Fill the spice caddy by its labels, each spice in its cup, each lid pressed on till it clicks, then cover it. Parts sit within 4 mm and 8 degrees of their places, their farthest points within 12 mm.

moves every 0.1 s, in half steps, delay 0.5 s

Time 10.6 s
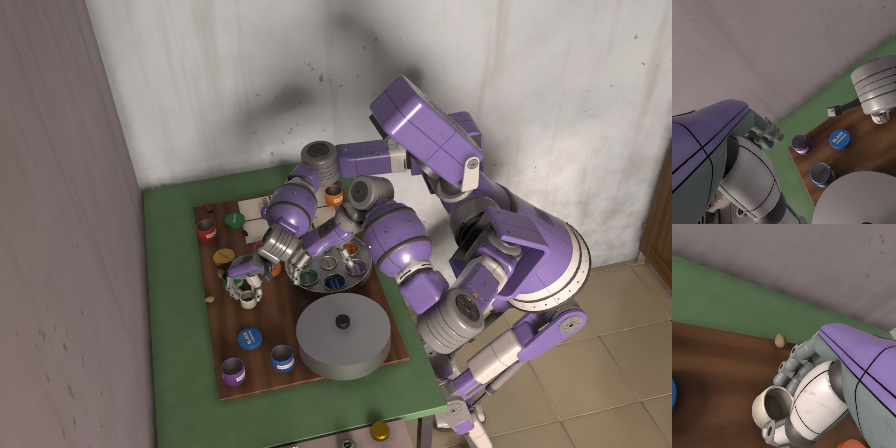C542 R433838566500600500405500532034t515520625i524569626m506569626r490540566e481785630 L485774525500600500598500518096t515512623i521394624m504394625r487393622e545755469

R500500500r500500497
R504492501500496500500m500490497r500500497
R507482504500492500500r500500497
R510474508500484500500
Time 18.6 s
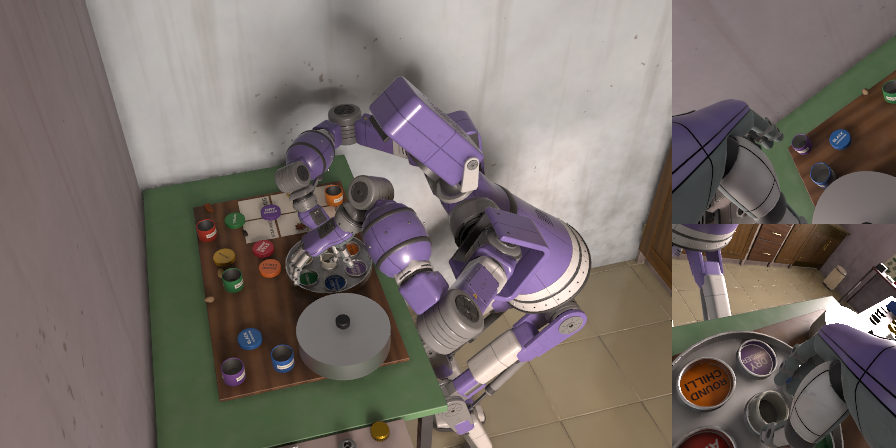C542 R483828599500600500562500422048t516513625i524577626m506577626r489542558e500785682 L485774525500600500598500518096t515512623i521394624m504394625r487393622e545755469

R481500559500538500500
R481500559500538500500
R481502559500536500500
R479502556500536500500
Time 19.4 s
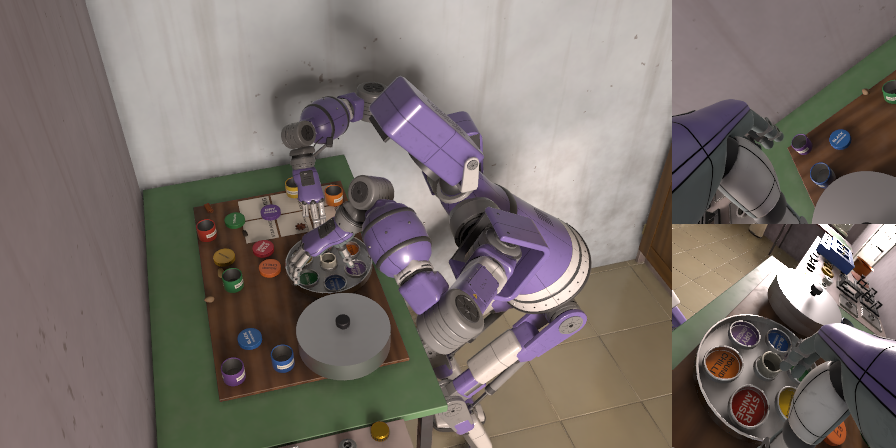C542 R475821623500600500514500401083t515497625i524595626m506595625r490540566e521782699 L485774525500600500598500518096t515512623i521394624m504394625r487393622e545755469

R479502556500536500500
R479504558502538501500
R481504559502538501500
R481504559500536500500
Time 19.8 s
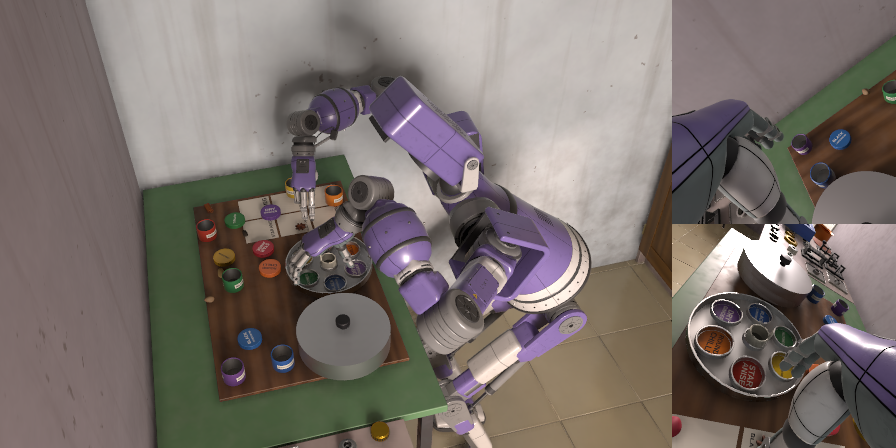C542 R471821636500600500487500401083t515497625i524595626m506595625r490540566e531781704 L485774525500600500598500518096t515512623i521394624m504394625r487393622e545755469

R481506559500536500500
R479510556500536500500
R481512557500538500500
R481514557502538501500
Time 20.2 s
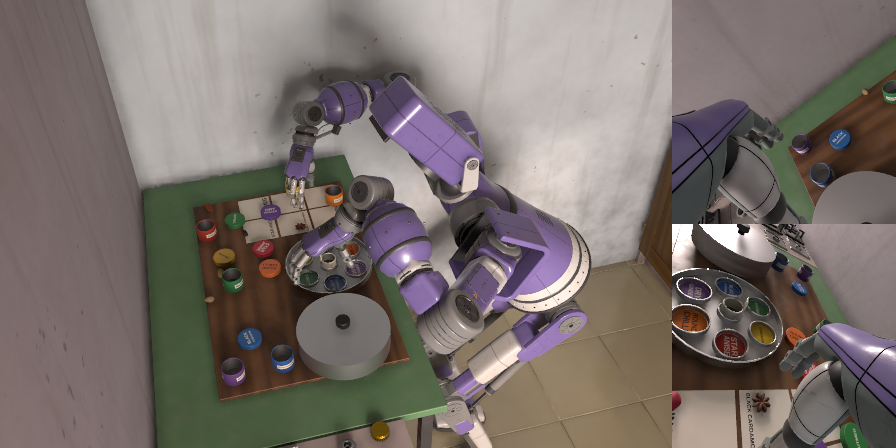C542 R467821648500600500460500409083t515497625i524595626m506595625r490540566e539780706 L485774525500600500598500518096t515512623i521394624m504394625r487393622e545755469

R481514557502536501500
R483516551500532500500
R486516544500528500500
R489516532500520500500e506506502
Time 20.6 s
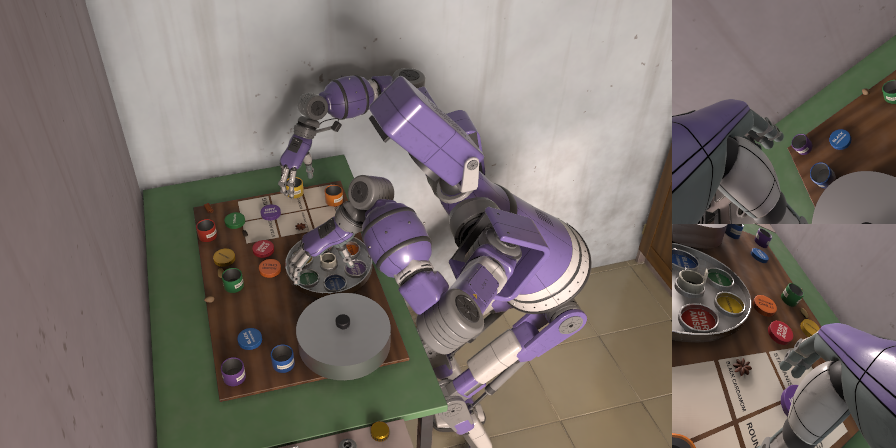C542 R462823661500600499436500423083t515497625i524595626m506595625r490540566e545778708 L485774525500600500598500518096t515512623i521394624m504394625r487393622e545755469

R493512521500514500500
R497506510
R499502504502502501500
hold
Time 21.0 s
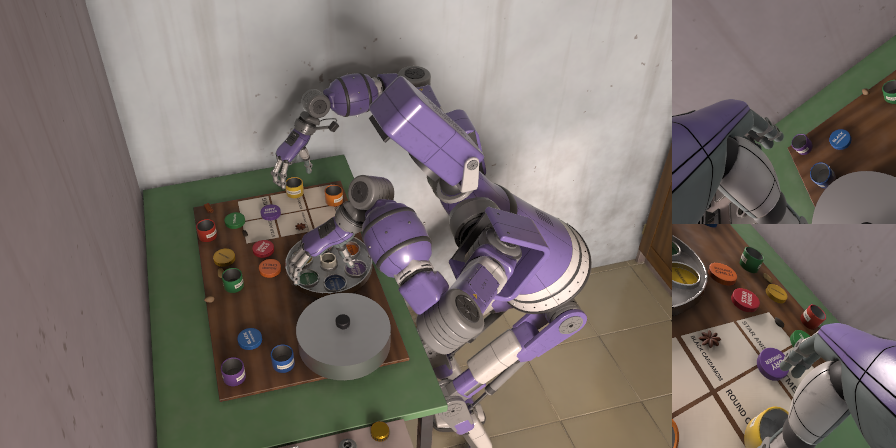C542 R459826672500600500419500441083t515497625i524595626m506595625r490540566e548778708 L485774525500600500598500518096t515512623i521394624m504394625r487393622e545755469

hold
R499514497t500501499i500499499m500497500
R499530497t500507499i500493499m500491500
R499538497t500511500i500489500m500488501
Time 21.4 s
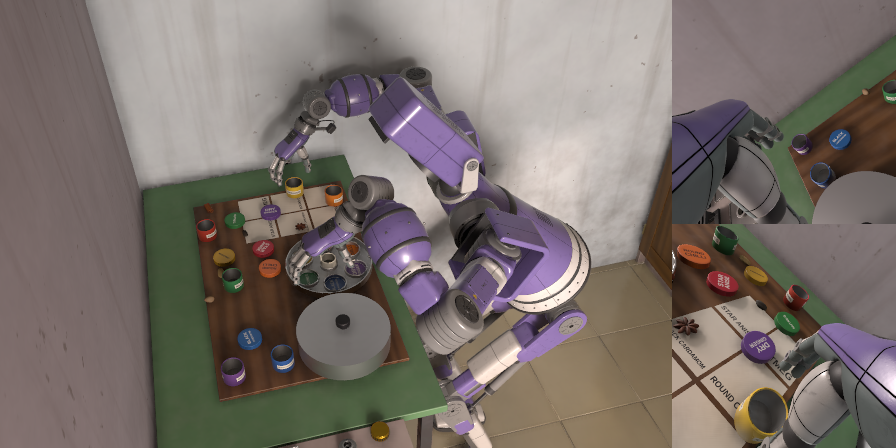C542 R457828676500600500414500449083t515497625i524595626m506595625r490540566e549779708 L485774525500600500598500518096t515512623i521394624m504394625r487393622e545755469

R501536498t500513500i500487500m500488500
R501524498t500513500i500487500m500488500
R500514500t499511500i500488500m500488500
R500506500t499510500i500495500m500495500
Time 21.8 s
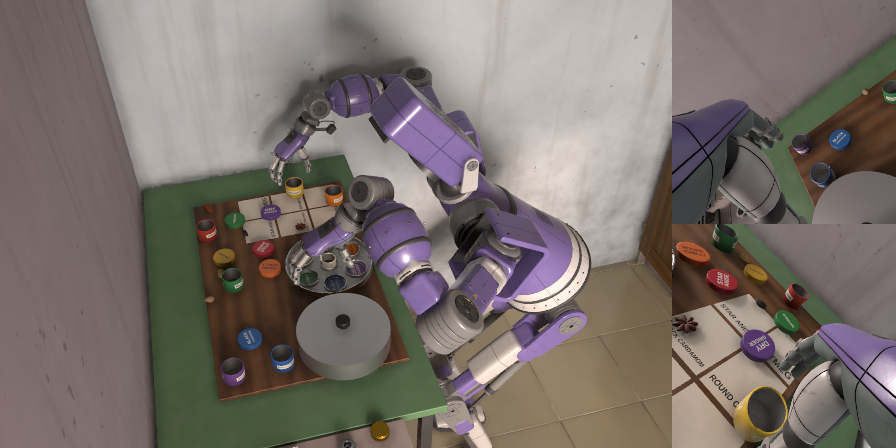C542 R457830676500600500414500449080t515499624i524594625m506594625r490540566e548779708 L485774525500600500598500518096t515512623i521394624m504394625r487393622e545756469

Rt500501500i500499500m500499500
Rt501508499i499496499m500497498r500500499
Rt502515498i499492499m500493498r500500497
Rt502518497i499491499m500492498
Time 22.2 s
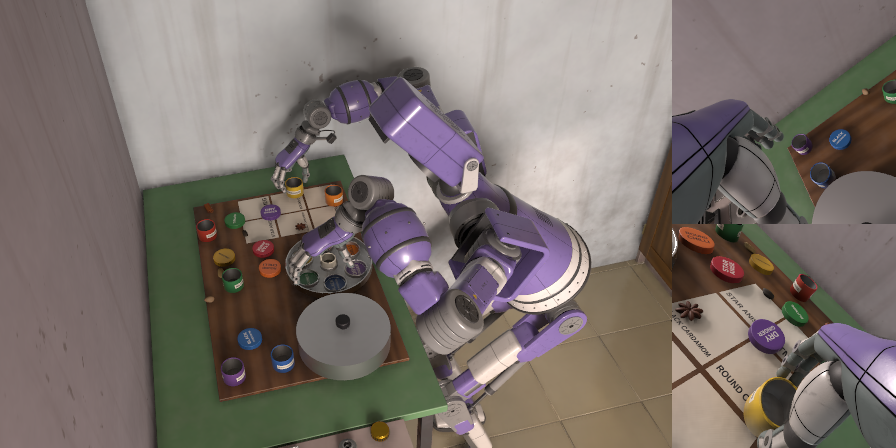C542 R457836675500600500414500449049t515514624i524578625m506578625r490540566e548779708 L485774525500600500598500518096t515512623i521394624m504394625r487393622e545756469

Rt501519497i499489499m500490498r500500497
R500500500r500500497
R501488496i499489498
R501474490t502519497r500500497
R502460473
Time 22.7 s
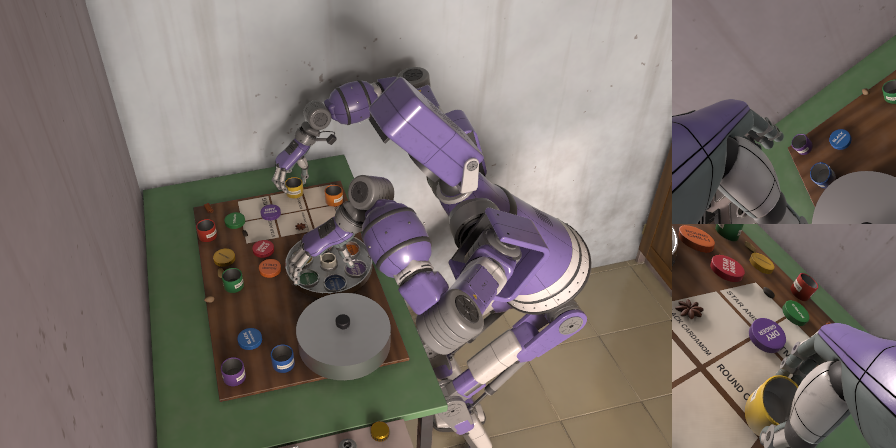C542 R457837675500600500414500449046t515515624i524576625m506576625r490541564e548779708 L485774525500600500598500518096t515512623i521394624m504394625r487393622e545756469

R505452453501498498500r500501497
R506452430
R508456410501496496500
R511468401503496497500r500501499
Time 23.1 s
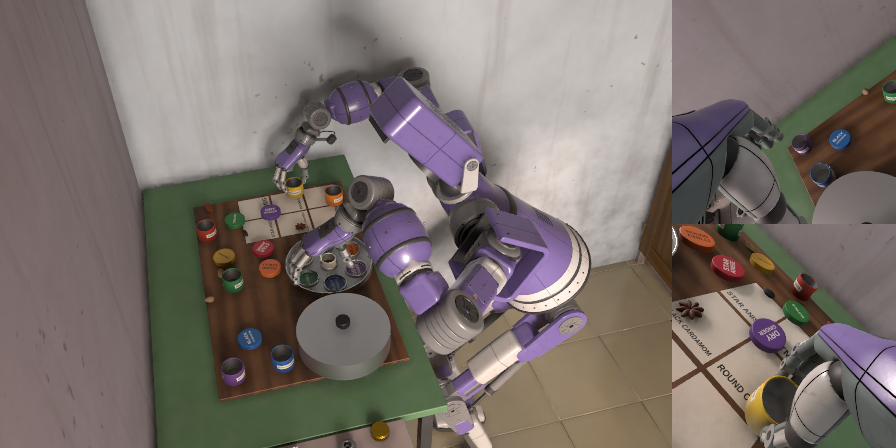C542 R457835675500600500414500449045t515515624i524576625m506575625r490541560e548779708 L485774525500600500598500518096t515512623i521394624m504394625r487393622e545756469

R511478396503496497500
R511488396501496496500e438506484
R509492396501496496500e432502478
R510496394501496496500e423498471
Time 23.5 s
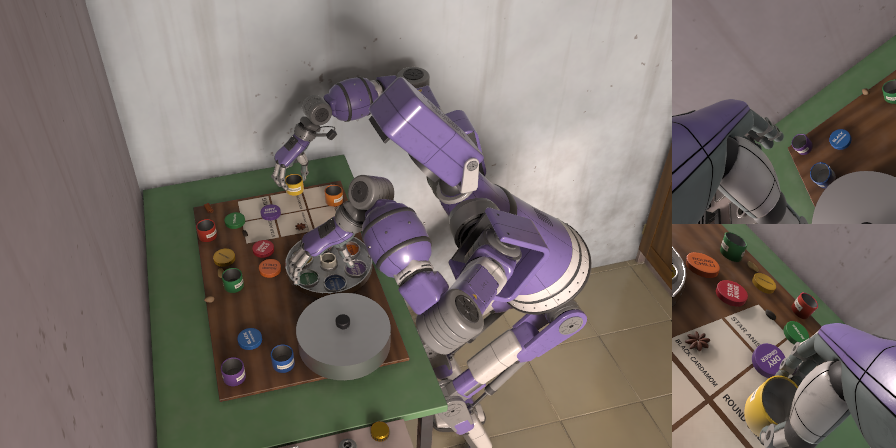C542 R459825661501600501415502447045t515515624i524576625m506575625r490542557e544779708 L485774525500600500598500518096t515512623i521394624m504394625r487393622e545755469

R511500394501496496500e423504464
R511500394501496496500
R511500396501496496500
R510500406501496496500
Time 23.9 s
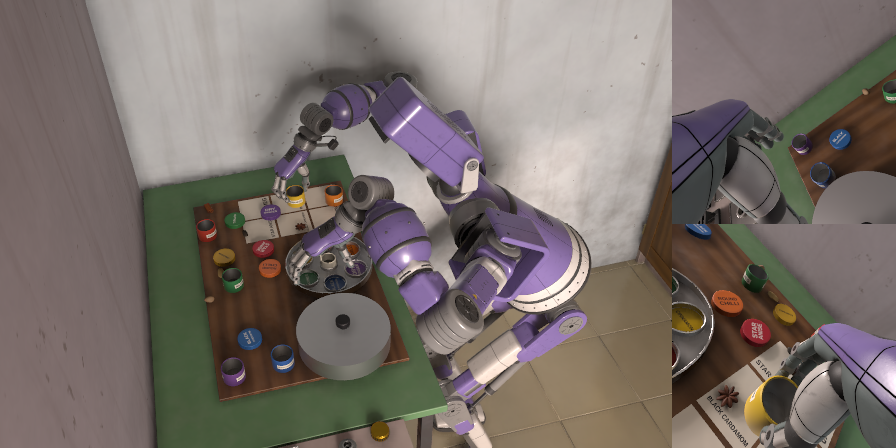C542 R461821642504600503416505445045t515515624i524576625m506575625r490542556e531780704 L485774525500600500598500518096t515512623i521394624m504394625r487393622e545755469

R508500423
R506500443501498498500
R504500463
R502500480
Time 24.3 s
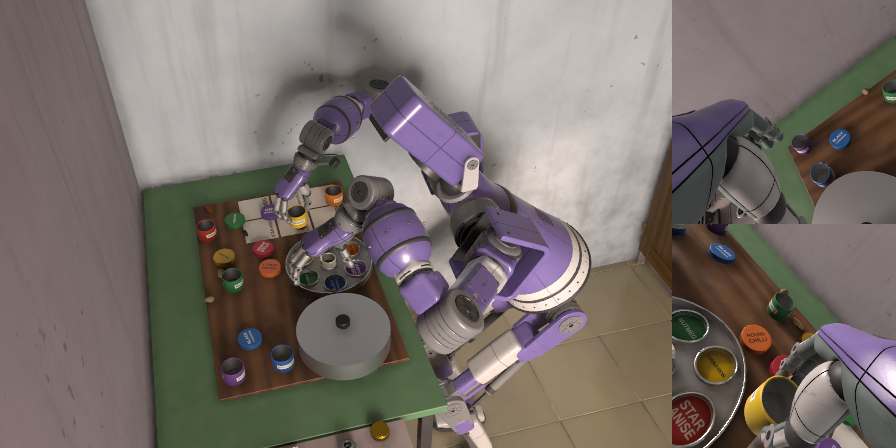C542 R463821619506600504418508443045t515515624i524576625m506575625r490542556e514782695 L485774525500600500598500518096t515512623i521394624m504394625r487393622e545755469

hold
hold
hold
hold
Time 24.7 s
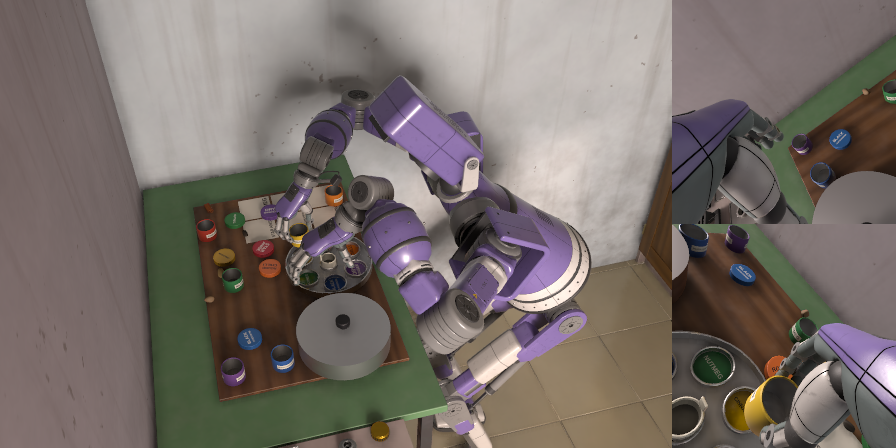C542 R465821604508600506419510442045t515515624i524576625m506575625r490542556e504782686 L485774525500600500598500518096t515512623i521394624m504394625r487393622e545755469

R500522500e501500498
R500542500502500501500
R500552500
R500552500
R500538500
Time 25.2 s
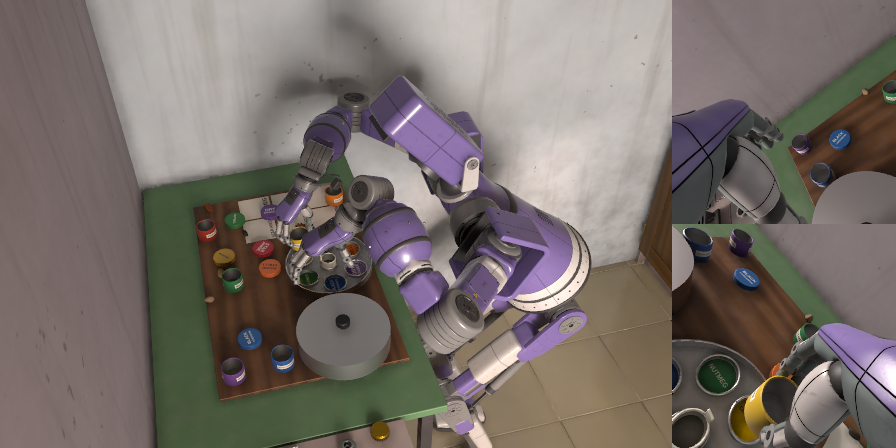C542 R465821602508600506419510442045t515515624i524576625m506575625r490542556e503782685 L485774525500600500598500518096t515512623i521394624m504394625r487393622e545755469

R498522499
R496510499
R499508497497500503500
R504508501492500510500
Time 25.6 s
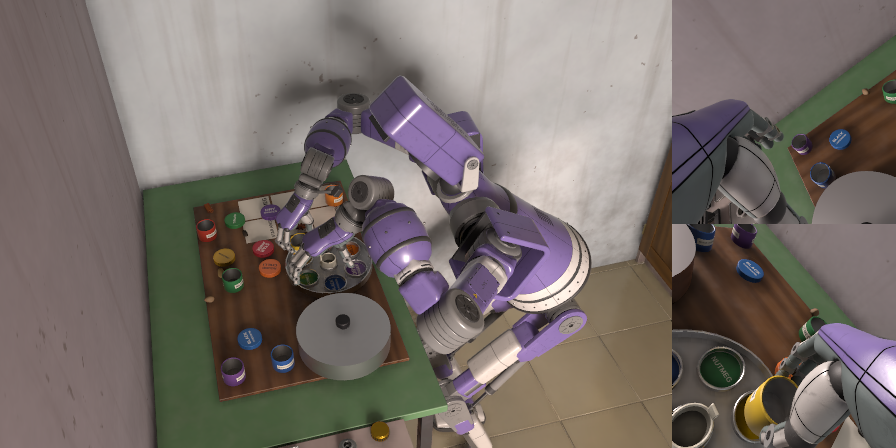C542 R465831602508599506419510442045t515515624i524576625m506575625r490542556e504785686 L485774525500600500598500518096t515512623i521394624m504394625r487393622e545755469

R506506506489500515500
R507502504
R503500503496500505500
hold
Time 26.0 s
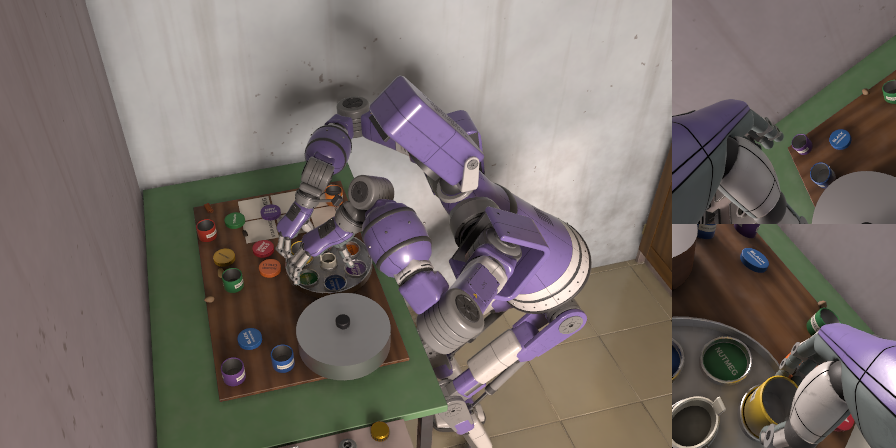C542 R465834602508600506419510442045t516515624i524576625m506575625r490542556e504787686 L485774525500600500598500518096t515512623i521394624m504394625r487393622e545755469

hold
R500502500501500498500t501515498i499492499m500494499
Rt500505500i500497500m500498500
Rt500499500i500501500m500501500
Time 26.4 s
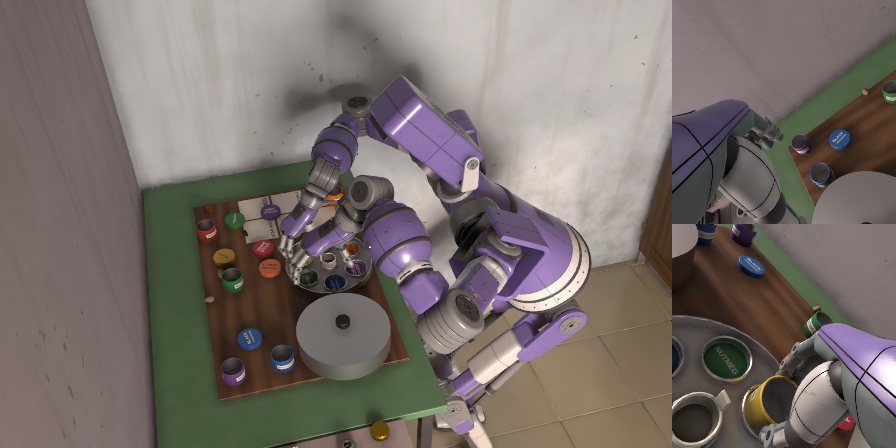C542 R466835603500600500419500441045t516515625i524576625m506575625r490542556e508788689 L485774525500600500598500518096t515512623i521394624m504394625r487393622e545755469

R500498500t500499500i500501500
R500482500t500499500i500502500m500502500
R499464497t500498500i500502500m500502500
R487448494t500495500i500506500m500507500r500499501
